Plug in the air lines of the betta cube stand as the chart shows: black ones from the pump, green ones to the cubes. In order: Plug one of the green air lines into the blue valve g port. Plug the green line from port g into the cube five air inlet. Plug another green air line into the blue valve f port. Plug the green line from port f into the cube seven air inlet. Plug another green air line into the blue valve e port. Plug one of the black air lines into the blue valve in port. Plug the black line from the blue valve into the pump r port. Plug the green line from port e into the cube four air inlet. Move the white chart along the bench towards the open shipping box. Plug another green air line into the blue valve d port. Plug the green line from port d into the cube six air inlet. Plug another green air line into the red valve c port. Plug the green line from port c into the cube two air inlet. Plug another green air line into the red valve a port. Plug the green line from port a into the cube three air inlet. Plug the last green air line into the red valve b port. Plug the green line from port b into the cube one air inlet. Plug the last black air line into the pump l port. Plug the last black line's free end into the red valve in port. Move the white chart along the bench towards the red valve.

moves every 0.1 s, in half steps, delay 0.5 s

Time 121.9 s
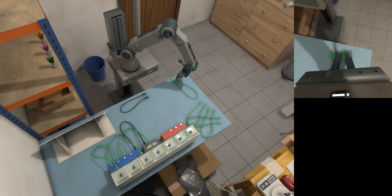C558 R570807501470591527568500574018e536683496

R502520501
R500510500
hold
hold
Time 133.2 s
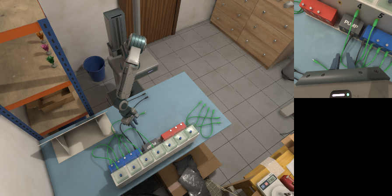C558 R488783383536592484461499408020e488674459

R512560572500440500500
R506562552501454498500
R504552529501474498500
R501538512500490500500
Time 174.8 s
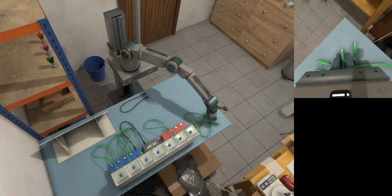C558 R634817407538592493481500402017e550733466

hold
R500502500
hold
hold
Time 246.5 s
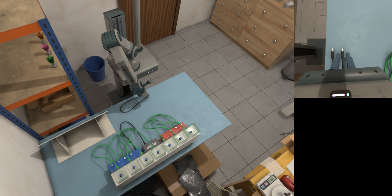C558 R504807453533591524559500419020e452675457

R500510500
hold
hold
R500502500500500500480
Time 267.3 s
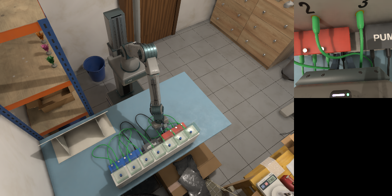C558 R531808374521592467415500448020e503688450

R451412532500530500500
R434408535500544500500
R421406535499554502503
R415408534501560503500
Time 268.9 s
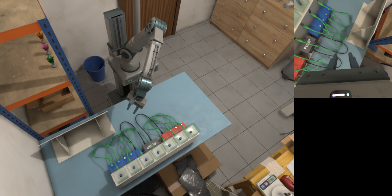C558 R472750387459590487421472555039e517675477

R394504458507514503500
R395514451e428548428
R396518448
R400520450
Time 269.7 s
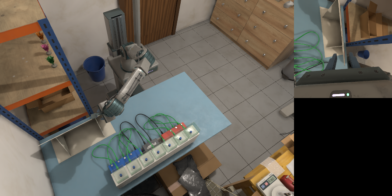C558 R428744374450583525455450574039e495698439

R442526481
R458520486
R473512491
R487506496
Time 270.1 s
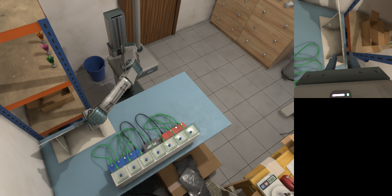C558 R410749366450583525455451574039e478706430

hold
hold
hold
hold
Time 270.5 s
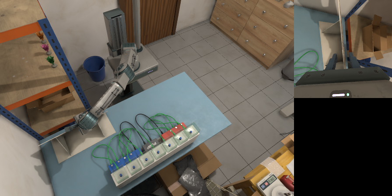C558 R401753363449583524455451574039e469712427

R493506501500500500493
R483516503500500500486
R476526504
R474528503
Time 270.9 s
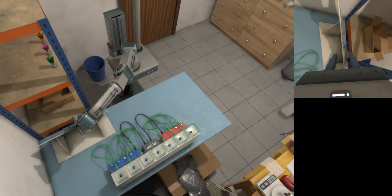C558 R400753362449583524455451574039e468712427

R477526502
R479520501
R488512501
hold
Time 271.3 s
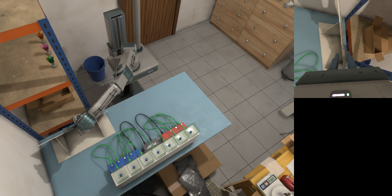C558 R397756363449583524455451574025e467713427

hold
hold
R503500499500500500475
hold
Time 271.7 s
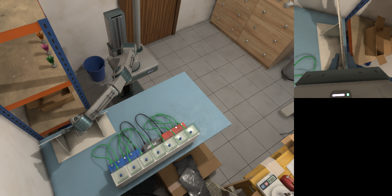C558 R393761363449583524455451574025e465715426

hold
R500502500
hold
hold
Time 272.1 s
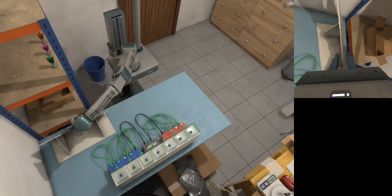C558 R393761363449583524455451574018e465715426

R497500501
hold
hold
R500492500
R504484502
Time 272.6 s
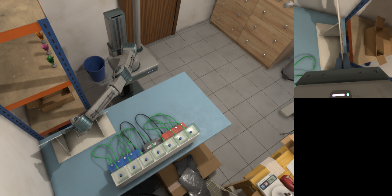C558 R393760363449583524455450574003e465715426

R510468507
R517460510
R520462510
R520470510
R513482506
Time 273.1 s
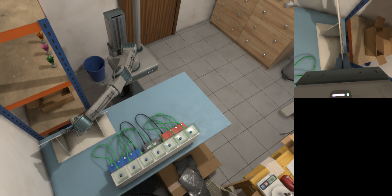C558 R393760363450583524455451574003e465714427

R505492503
hold
hold
hold
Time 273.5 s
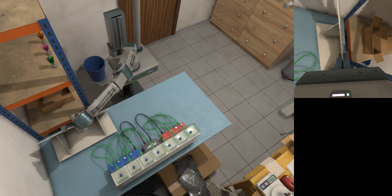C558 R396753365450583524454451574003e469709428

hold
R499498502502500501500
hold
hold
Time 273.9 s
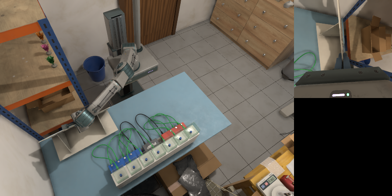C558 R397752365450583524454451574003e469709429

hold
R512498512e527492504
R527496522e549480513
R553494537e575464525
R569494546e587458535
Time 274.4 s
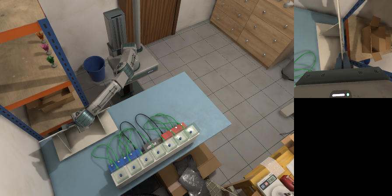C558 R397752366449583524455451574003e469709429

R580494554
R588494558
R591498560
R595498561502502501500
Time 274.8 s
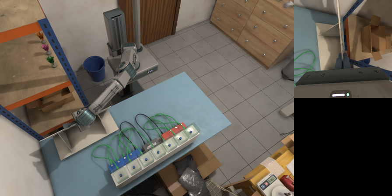C558 R401751369449583524454451574003e478704431

R596498559
R597498558e574472567
R598498559e570476567
R598498559e564478571
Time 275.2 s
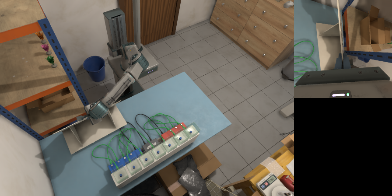C558 R418751380449583524454451574003e498695442

R597498560e558480573
R596498559e553482574
R598498559e548484574
R598498559e544488575
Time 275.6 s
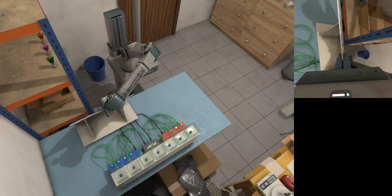C558 R438751392449583524455451574003e513688456

R598498559e540490575
R597498558e535492575
R597500558e531494573
R596500559e529498574
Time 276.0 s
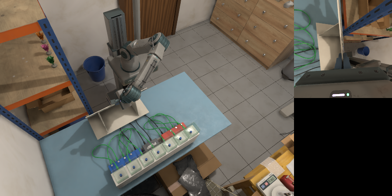C558 R458751405449583524455451574003e525684471

R597498560e525500572
R598498559e522502569
R597500558e520504565
R597500558e519506562
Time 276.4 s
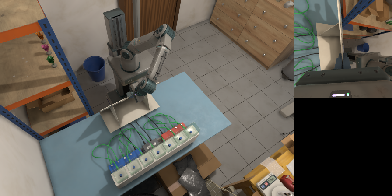C558 R479751417449583524455451574003e532682487

R596500559e516508559
R594500559e516510554
R595502557e515514552
R594502554e514514545
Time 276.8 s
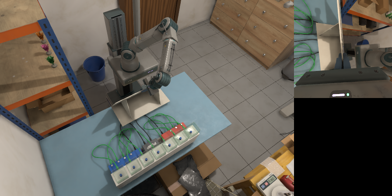C558 R500751429449583524455451574003e537682502

R583506549e514516536
R571510541500502500500e516518528
R559516530e515520519
R547520523e514520511
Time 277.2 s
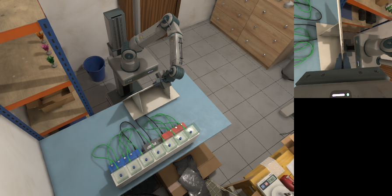C558 R520752442449583524455451574003e540684514

R528526511502500501500
R514528502
R503520488
R497512479
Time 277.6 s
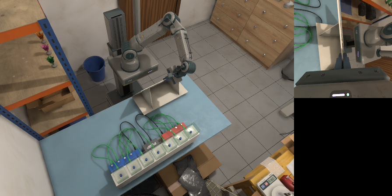C558 R537754451450583524456451575003e543688521

R493504472
R492500470
R491498467
R493498468
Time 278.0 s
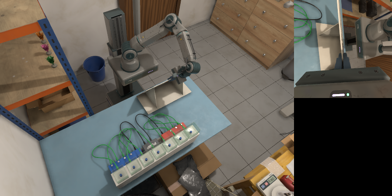C558 R542759453449583525456451575003e546691520

R492500470
R492500470
R491498469
R491498467
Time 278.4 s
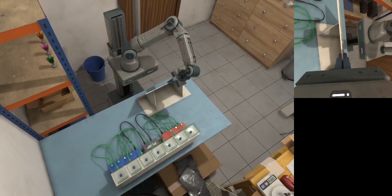C558 R541760447450583525456451575003e547693515

R492498470
R492500471
R495498478
R498498486
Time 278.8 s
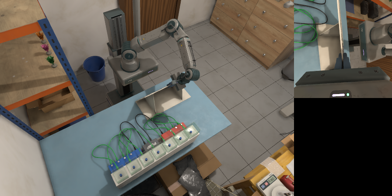C558 R539760441450583525456450575003e548694509

R498500495
R498500499498498499500
hold
hold
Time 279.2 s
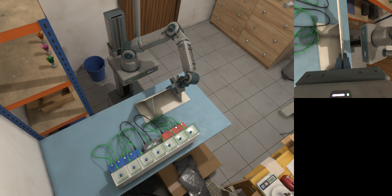C558 R538761435450582526456450575003e548695504

hold
R501500498500500500515
hold
R498500499
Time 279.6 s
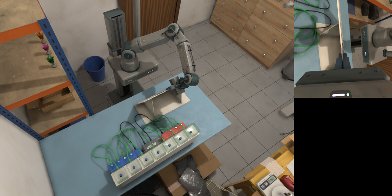C558 R537761434450583525456450575003e548695503

hold
R500500500498500499516
hold
hold
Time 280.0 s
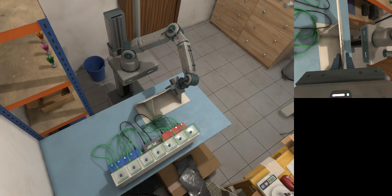C558 R538761433450583526456450575018e548695503

R501494498
R503484493
R508464484e498500486
R514448476500500500506
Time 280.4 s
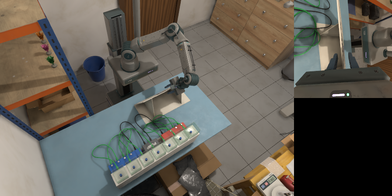C558 R538761433450583525456451575034e548695503

R520440472
R526436473500500500520
R544434483
R560436496502500501505
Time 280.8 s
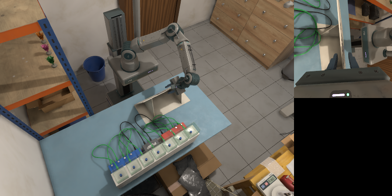C558 R538757432450583525456451575034e547695502

R556450503
R541466502e487494476
R530476503e465466467
R519480502e461462470
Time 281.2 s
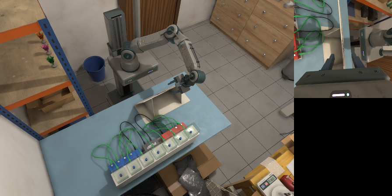C558 R545743427450583525456451575055e545694496

R509488500e478482485
Re493496497
R502502501
hold
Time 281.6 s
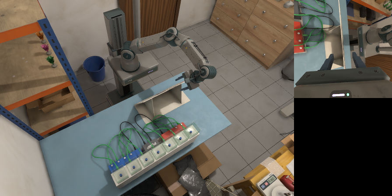C558 R555735427449582525456450575060e542692489

hold
hold
hold
R499500497
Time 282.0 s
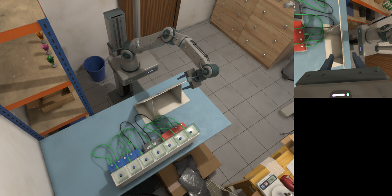C558 R556734427449583525456450575060e539690487

R499502497
hold
hold
hold
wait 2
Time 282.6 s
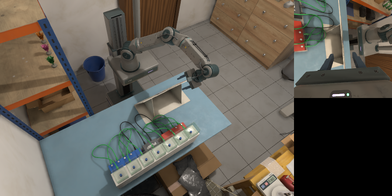C558 R556734427450583525456450575060e539690487

hold
hold
hold
hold
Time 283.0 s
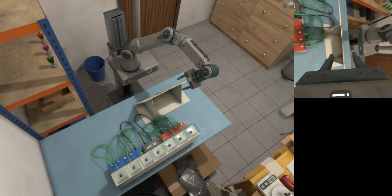C558 R556734427450583525456450575060e539690487

hold
hold
hold
hold
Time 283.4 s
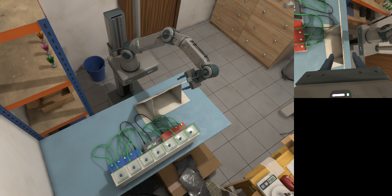C558 R556734427450583525456450575060e539690487

done
